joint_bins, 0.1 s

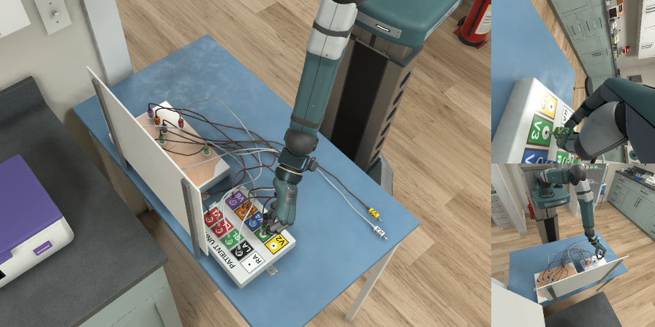R joints -16 66 92 -29 -45, 687 172 75, 46 -31 -84, 63 77 6, 2, tips 15 34 124, 16 57 125, 7 45 63. Torso joints 839. Base. Camera 1148 493 1199, -42 -36 -83, -66 76 1

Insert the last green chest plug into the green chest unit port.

128 129 127 128 128 1 128 130 127 128 126 127 128 128 128 128 128 128 128
